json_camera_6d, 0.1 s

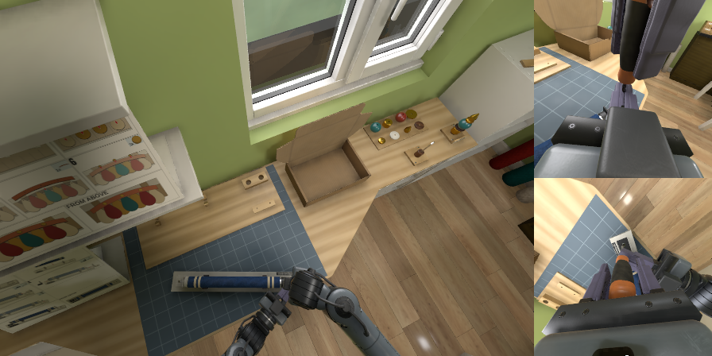R 92 334 738, 0 36 93, -18 92 -36, 47. L 88 361 799, 66 -60 45, 74 63 -24, 5. Base. Head 0 69. Camera 987, 0 -36 -93
{"right": {"position": [0.092, 0.334, 0.738], "rotation": [0.983, 0.170, -0.065, -0.182, 0.916, -0.356], "gripper": 0.047}, "left": {"position": [0.088, 0.361, 0.799], "rotation": [0.139, -0.492, -0.860, 0.741, 0.627, -0.239], "gripper": 0.005}, "base": [0.000, 0.000, 0.000], "head": [0.001, 1.200]}

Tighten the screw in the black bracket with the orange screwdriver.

{"right": {"position": [0.092, 0.336, 0.739], "rotation": [0.966, -0.241, 0.095, 0.259, 0.900, -0.350], "gripper": 0.047}, "left": {"position": [0.088, 0.361, 0.800], "rotation": [0.139, -0.493, -0.859, 0.741, 0.627, -0.239], "gripper": 0.000}, "base": [0.000, 0.000, 0.000], "head": [-0.001, 1.199]}
